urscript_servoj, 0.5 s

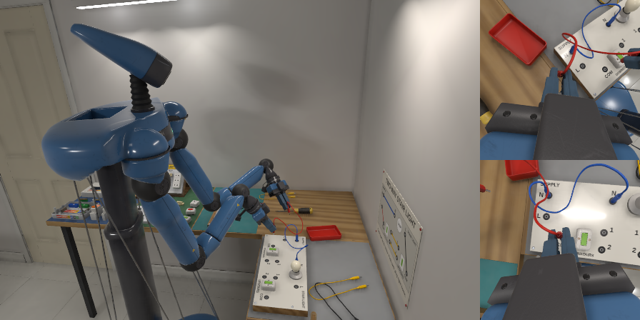R joints -48 12 111 -25 -96 36, 476 80 128, 57 1 -82, 5 -100 2, 10. L joints 18 16 105 44 -103 -60, 566 215 149, 36 -59 -72, -86 -51 -1, 10. Torso joints 675. Base. Camera 332 -1032 888, 2 93 -36, 100 -4 -6
servoj([-0.8295, 0.2021, 1.9369, -0.4278, -1.6773, 0.6228]) # right
rq_move(228) # right
servoj([0.3127, 0.2774, 1.8264, 0.7676, -1.8045, -1.0485]) # left
rq_move(228) # left
set_torso([0.675])
set_base([0.000, 0.000, 0.0000])

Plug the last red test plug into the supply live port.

servoj([-0.8281, 0.1582, 1.8649, -0.4092, -1.5819, 0.6944]) # right
rq_move(255) # right
servoj([0.3196, 0.2800, 1.8199, 0.7751, -1.8132, -1.0604]) # left
rq_move(255) # left
set_base([0.000, 0.000, 0.0001])
